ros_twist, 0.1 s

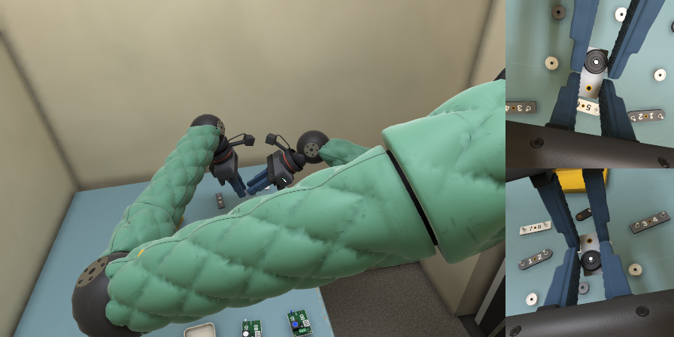R 648 477 135, 12 82 -56, 99 -16 -1, 21. L 653 508 129, -5 -30 -95, -99 16 1, 21. Camera -134 554 778, 80 -9 -59, -18 -98 -9

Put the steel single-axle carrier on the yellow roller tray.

right_twist: {linear: {x: -0.003, y: 0.003, z: -0.010}, angular: {x: 0.00, y: 0.00, z: 0.00}}
right_gripper: {position: 0.000}
left_twist: {linear: {x: 0.000, y: 0.000, z: 0.000}, angular: {x: 0.00, y: 0.00, z: 0.00}}
left_gripper: {position: 0.000}
